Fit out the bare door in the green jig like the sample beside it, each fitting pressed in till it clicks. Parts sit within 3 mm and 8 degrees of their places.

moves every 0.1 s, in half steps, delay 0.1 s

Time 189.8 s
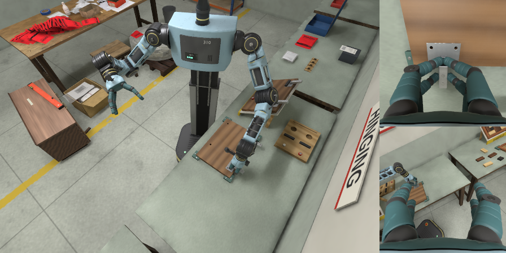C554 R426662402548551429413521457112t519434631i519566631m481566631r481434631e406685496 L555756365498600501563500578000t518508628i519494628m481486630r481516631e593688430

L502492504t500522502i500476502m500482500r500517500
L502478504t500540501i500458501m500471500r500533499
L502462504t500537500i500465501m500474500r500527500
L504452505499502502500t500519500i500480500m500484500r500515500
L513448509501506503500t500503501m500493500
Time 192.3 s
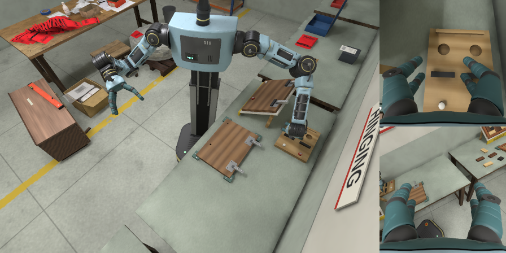C554 R426662401548551429412521457112t519434631i519566631m481566631r481434631e406685496 L645746417539577550579501438074t518545631i519455631m481455631r481545631e631657449

hold
L501502503
hold
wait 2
L497500501
L497504501
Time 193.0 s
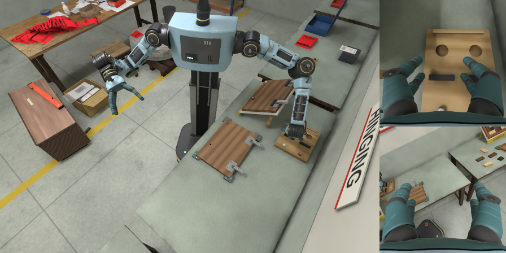C554 R426662401548551429412521457112t519434631i519566631m481566631r481434631e406685496 L646748417540577550578500437074t518545631i519455631m481455631r481545631e631659449

L497508501498502499500
L497514501
L497520501
L499524502
L499522502500500500500
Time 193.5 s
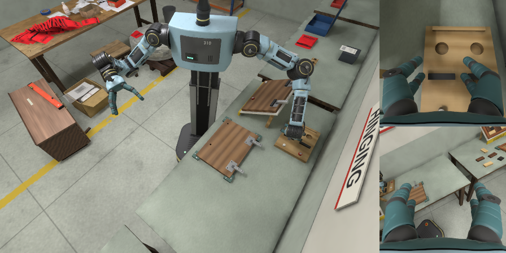C554 R426662401548551429412521457112t519434631i519566631m481566631r481434631e406685496 L646752417541577549577500436074t518545631i519455631m481455631r481545631e630661449

L499516502
L499510502
hold
hold
hold
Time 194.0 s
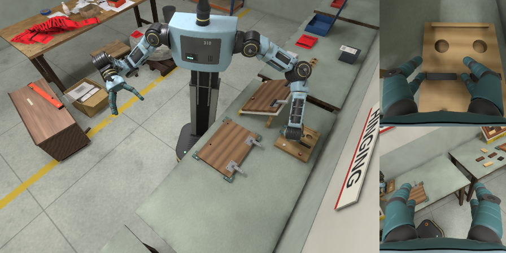C554 R426662401548551429412521457112t519434631i519566631m481566631r481434631e406685496 L646754417541577549577500436074t518545631i519455631m481455631r481545631e629664449

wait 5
Lt500495500i500506500m500505500r500495500
hold
Lm500505500r500495500
Lt500495500i500505500m500505500r500495500
L499500502t500495500m500505500r500495500
Lt500495500i500508500m500508500r500493500
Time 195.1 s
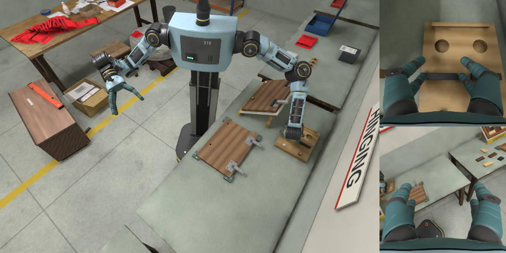C554 R426662401548551429412521457112t519434631i519566631m481566631r481434631e406685496 L646754417541577549577500436063t518540631i519461631m481460631r481540631e629664449

Lt500486498i500524496m500524496r500477496
Lt500477494i500536489m500538489r500463489
L499498502t500503500i500495501m500503500r500498500
L499494502
L501486503i500477505
